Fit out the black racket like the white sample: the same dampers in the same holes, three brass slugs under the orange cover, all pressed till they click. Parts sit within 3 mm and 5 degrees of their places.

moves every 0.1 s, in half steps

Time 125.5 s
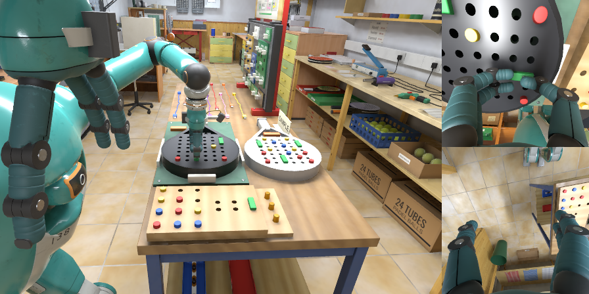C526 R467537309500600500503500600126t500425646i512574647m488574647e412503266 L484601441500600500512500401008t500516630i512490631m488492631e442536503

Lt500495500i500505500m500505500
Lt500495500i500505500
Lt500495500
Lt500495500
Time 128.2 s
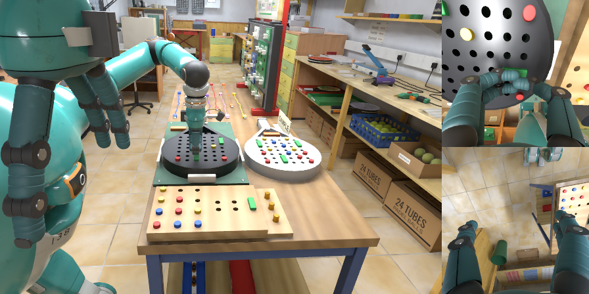C526 R467537309500600500503500600126t500425646i512574647m488574647e412503266 L483599437500600500507500400000t500506627i512496629m488496629e444536502

L492486426500526500500t500514504i500486502m500486502e552480460
L491492414500530500500t500509501i500490501m500490501
L489498413498534500500i500494501
L489502415498536500500
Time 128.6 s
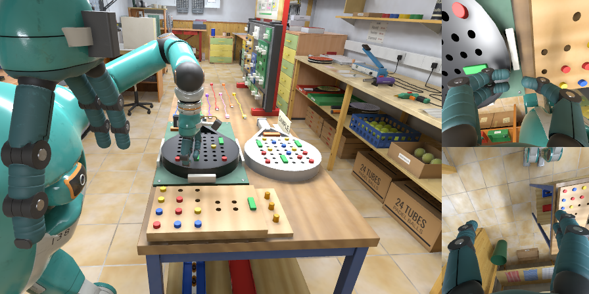C526 R467537308500600500503500600126t500425646i512574647m488574647e412503266 L481597421500600500486500401017t500518629i512484630m488484630e457532492

L491502416500536500500
L491504416500534500500e555488432
L489508417498534500500
L490520427498530500500
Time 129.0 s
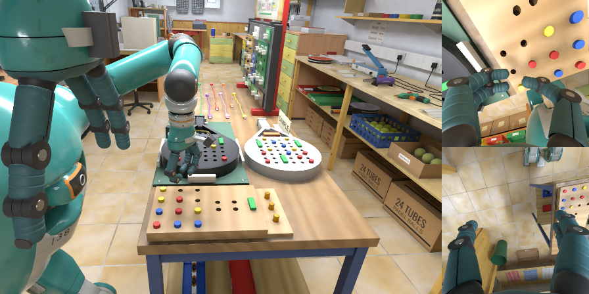C526 R467537308500600500503500600126t500425646i512574647m488574647e412504266 L478599400500600500457500410018t500518629i512483631m488483630e469531476

L492532441500524500500
L496534462500516500500
L498532482498510500500
L499520494498506500500
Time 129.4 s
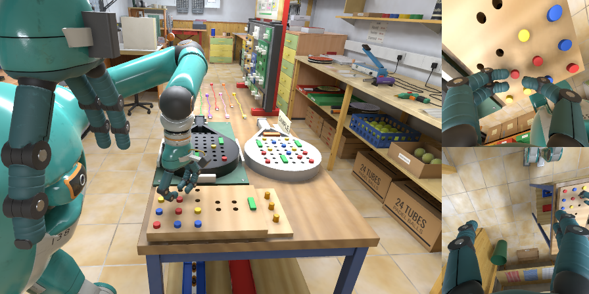C526 R467537308500600500503500600126t500425646i512574647m488574647e412504266 L477606393500600500447500415018t500518629i512483631m488483630e476534467

hold
hold
hold
L500508500
L498514500
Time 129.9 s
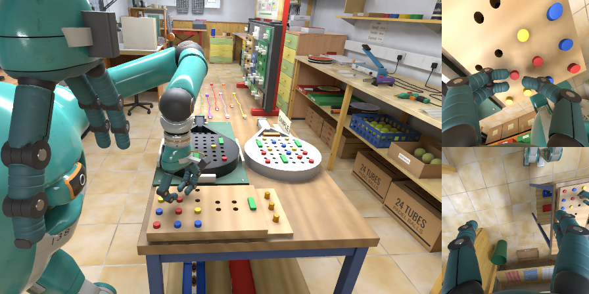C526 R467537308500600500503500600126t500425646i512574647m488574647e412504266 L477607393500600500447500415018t500518629i512483631m488483630e476535467

L498518500
L500516500t500495500i500504500m500504500
L500512500t500494500i500505500m500505500
L500506500i500505500m500505500
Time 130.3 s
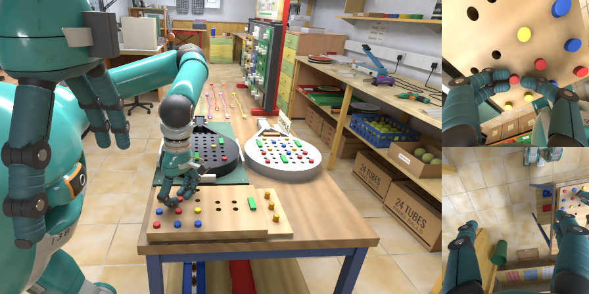C526 R467537308500600500503500600126t500425646i512574647m488574647e412504266 L477610393500600500447500415012t500515629i512485631m488486631e477537467

Lt500497500i500505500m500505500
Lt500502500i500505500m500505500
Lt500501499i500501499m500501499
Lt500497498i500502498m500502498
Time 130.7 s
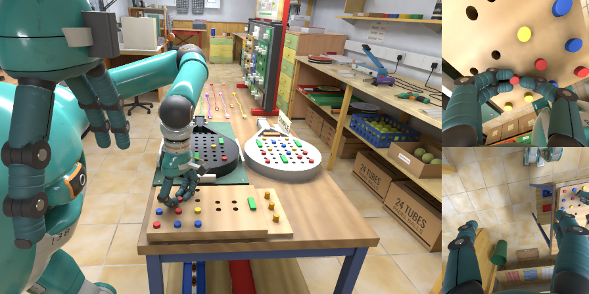C526 R467537309500600500503500600126t500425646i512574647m488574647e412504266 L477610393500600500447500415008t500515629i512489631m488490631e477537467

Lt500492496i500504497m500503497
Lt500492496i500505497m500505497
Lt500493496i500507496m500506497
Li500507497
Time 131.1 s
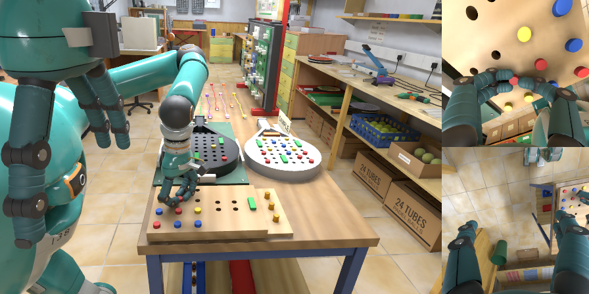C526 R467537309500600500503500600126t500425646i512574647m488574647e412504266 L477610393500600500447500415006t500512628i512489630m488489630e477537467

L500492500t500493497
L500482500m500507497
L500472500e492478501
L500466500
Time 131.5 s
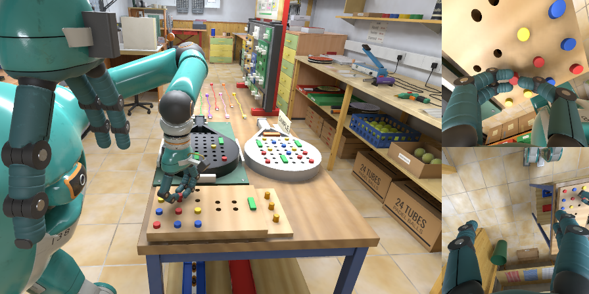C526 R467537309500600500503500600126t500425646i512574647m488574647e412504266 L477607393500600500447500415006t500512629i512489631m488489631e476535467

L505456508
L508452517
L516456537
L526464558
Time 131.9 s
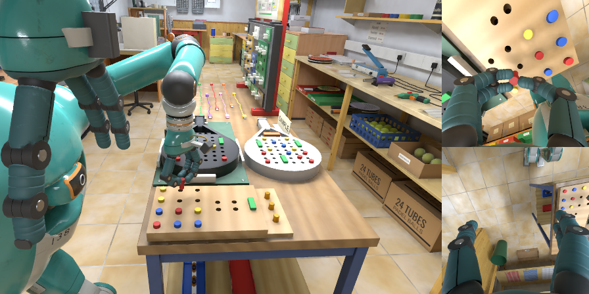C526 R467537308500600500503500600126t500425646i512574647m488574647e412504266 L478598396500600500447500415006t500512629i512489631m488489631e472531472

L534474573
L537486585
L540494588e450506564
L542498588e453508553
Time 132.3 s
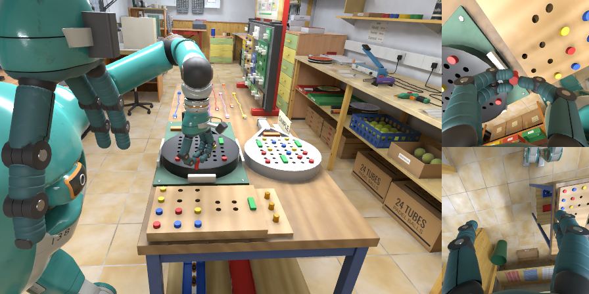C526 R467537309500600500503500600126t500425646i512574647m488574647e412504266 L487593415500600499447500415006t500512629i512489631m488489631e462532486

L540500588e455508547
L540502590
L542500590
L540502588502500500500
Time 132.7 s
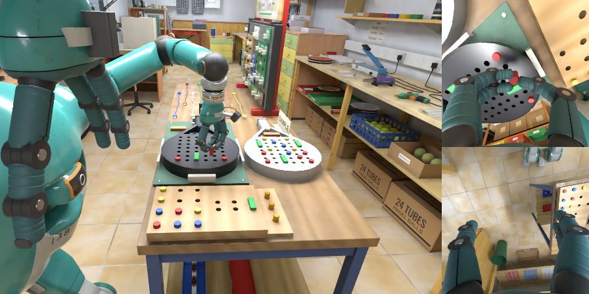C526 R467537309500600500503500600126t500425646i512574647m488574647e412504266 L497593435500600499447499415006t500512629i512489631m488489631e453535496

L537508581
L532514569
L521518548
L513520527
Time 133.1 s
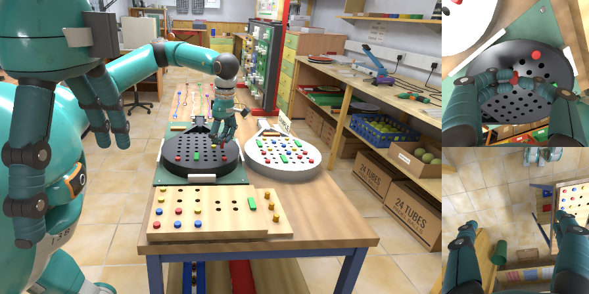C526 R467537309500600500503500600126t500425646i512574647m488574647e412504266 L503596450500600500447500415006t500512629i512489631m488489631e448537500

L505514510
hold
hold
hold
L500500500t500490494i500510494m500510494
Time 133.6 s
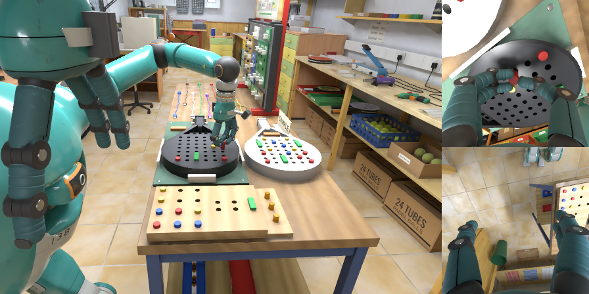C526 R467537309500600500503500600126t500425646i512574647m488574647e412503266 L504597451500600500447500415006t500512629i512489631m488489631e448538500

L500504500t500489493i500511493m500511493
L500508498t500488493i500512493m500512493
L500510498
L500510500
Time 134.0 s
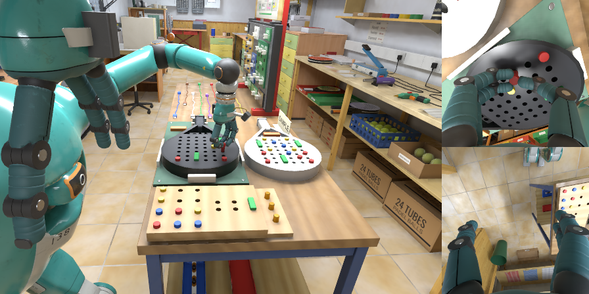C526 R467537309500600500503500600126t500425646i512574647m488574647e412503266 L504599451500600500447500415006t500512629i512489631m488490631e448538500

L500510500
L500510498
L498510498
L498510498
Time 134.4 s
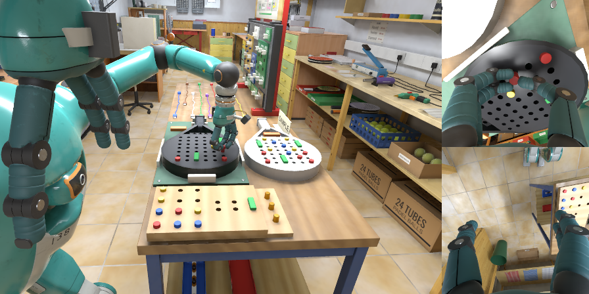C526 R467537309500600500503500600126t500425646i512574647m488574647e412503266 L504601451500600500447500415006t500512629i512489631m488490631e448539501

L500510500
L500510500
L500510498
L500510498
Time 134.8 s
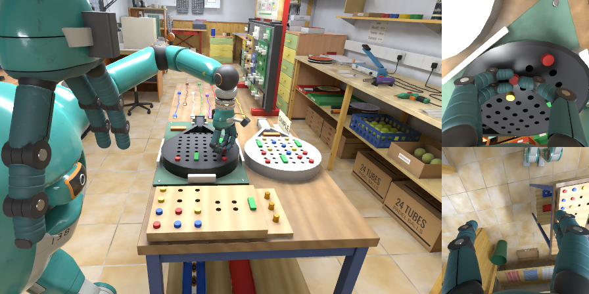C526 R467537309500600500503500600126t500425646i512574647m488574647e412503266 L504603451500600500447500415006t500512629i512489631m488490631e448540501

L500510498
L500512500
L500516500
L500518500
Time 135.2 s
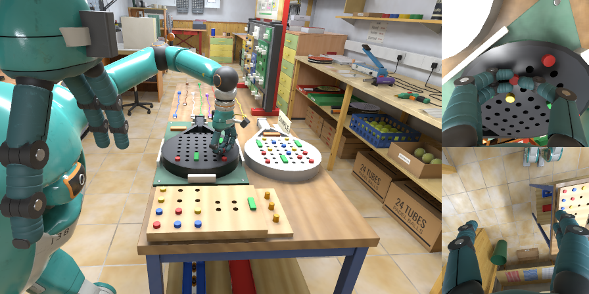C526 R467537308500600500503500600126t500425646i512574647m488574647e412503266 L504604451501600500447501415006t500512629i512489631m488490630e448540501

hold
hold
L500506498t500492496i500507497m500507497
L500500498t500499500i500501500m500501500
L500498498t500501500i500499500m500499500
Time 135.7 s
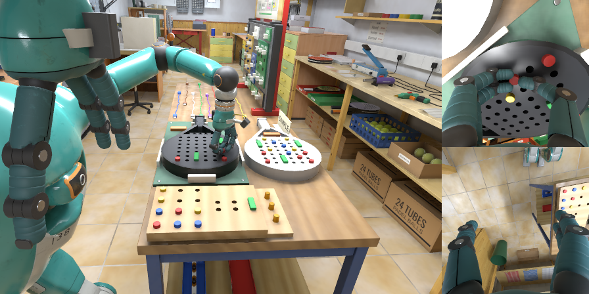C526 R467537309500600500503500600126t500425646i512574647m488574647e412504266 L504604451500600500447501415006t500513629i512489631m488490631e449540501

L500496498t500503500i500497500m500497500
L500488500t500504500i500496500m500496500e498490498
L500480498t500505500i500495500m500495500
L494474485t500503500i500496500m500496500
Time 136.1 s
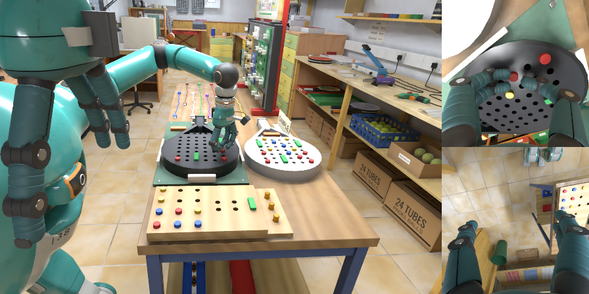C526 R467537308500600500503500600126t500425646i512574647m488574647e412503266 L504602450500600500447500415014t500517629i512485631m488486631e448539500

L488474465
L479478438
L469488415
L465494403e542488463
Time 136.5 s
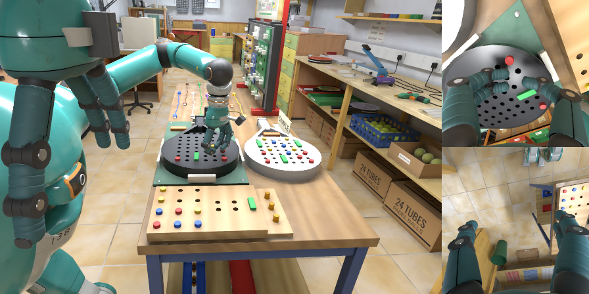C526 R467537309500600500503500600126t500425646i512574647m488574647e412503266 L498597435500600500447501415018t500518629i512483631m488483631e453537497

L463500399e546484457
L463500399
L465500399
L465500399
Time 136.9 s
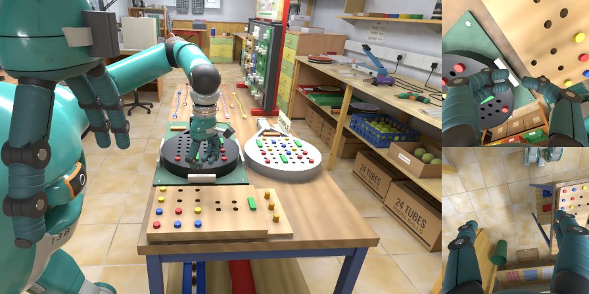C526 R467537309500600500503500600126t500425646i512574647m488574647e412503266 L490597413500600501447501415018t500518629i512483631m488483631e464534485

L463502399e549486430
L463504399e546484423
L463508401e545492415
L468520411e539500417
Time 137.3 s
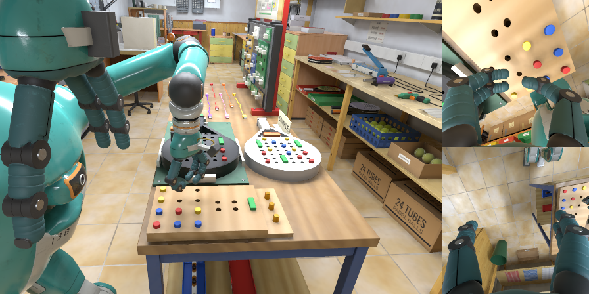C526 R467537308500600500503500600126t500425646i512574647m488574647e412503266 L481598391500600501447501415018t500518629i512483631m488483631e475532467

L474532426
L483536454
L492532479
L497520492
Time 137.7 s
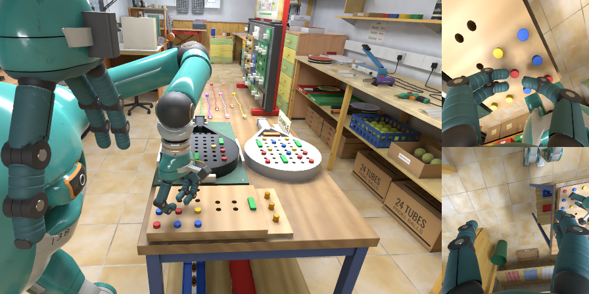C526 R467537308500600500503500600126t500425646i512574647m488574647e412504266 L478605382500600501447501415018t500518629i512483631m488483631e480534455

L500508500
hold
hold
L500506500
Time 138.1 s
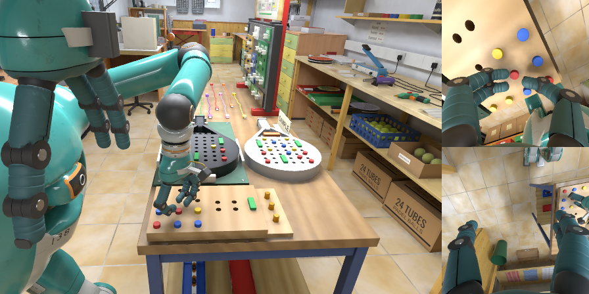C526 R467537309500600500503500600126t500425646i512574647m488574647e412504266 L478606382500600500447500415018t500518629i512483631m488483631e480535455

L500514500
L500518500
L500518500t500495501i500505500m500504500
L500512500t500494501m500505500
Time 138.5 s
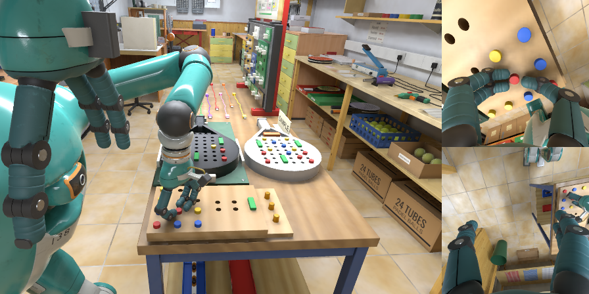C526 R467537309500600500503500600126t500425646i512574647m488574647e412504266 L478610382500600500447500415014t500516630i512485631m488485631e481537455

Lt500495500i500506500m500505500
L500502500t500496500i500506500m500505500
Lt500502500i500506500m500505500
Lt500500499i500501499m500501499
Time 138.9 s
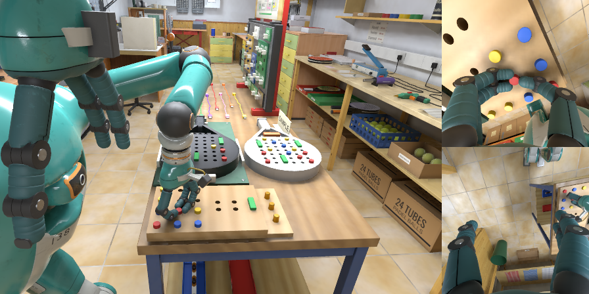C526 R467537309500600500503500600126t500425646i512574647m488574647e412504266 L478610382500600500447500415007t500514630i512490632m488489631e481537455

Lt500496496i500503497m500503497
Lt500492495i500504497m500504497
Lt500494497i500503498m500503498
Li500504498m500505498
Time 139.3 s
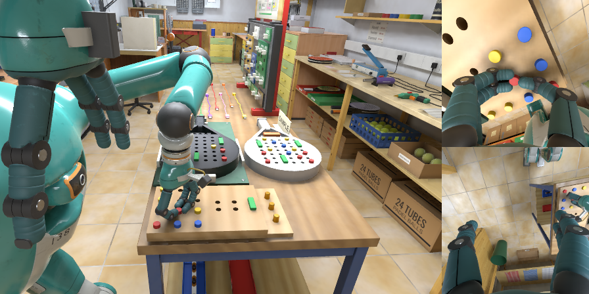C526 R467537309500600500503500600126t500425646i512574647m488574647e412504266 L478610382500600500447500415006t500513628i512490630m488489630e481537455

L500498500
L500490500
L500480500
L500472500
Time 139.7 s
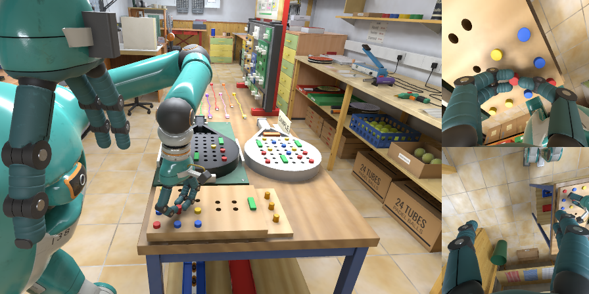C526 R467537309500600500503500600126t500425646i512574647m488574647e412504266 L478607382500600500447500415006t500513629i512490631m488489631e481536455

L500466500
L503458508500494500500
L506450519500488500500t500494498i500505498m500506497e480466522
L512454541500482500500e474472543
